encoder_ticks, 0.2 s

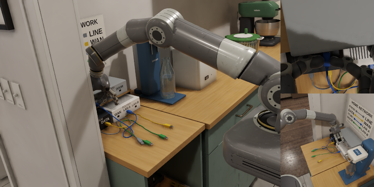R joints -16 59 -16 56 -3 56 85, 864 96 113, 31 -3 -95, -13 -99 -1, 9, tips 0 -18 157, 30 95 176, 0 14 160, -30 94 176. Torso joints 846. Base. Camera -203 773 662, 68 -62 -38, -70 -71 -10
1868,2723,1865,2684,2016,2690,3019,9,0,-18,157,30,95,176,0,14,160,-30,94,176,846,0,0,2048

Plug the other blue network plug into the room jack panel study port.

1868,2720,1866,2689,2016,2687,3016,12,0,-21,157,30,95,176,0,16,160,-30,94,176,846,0,0,2048
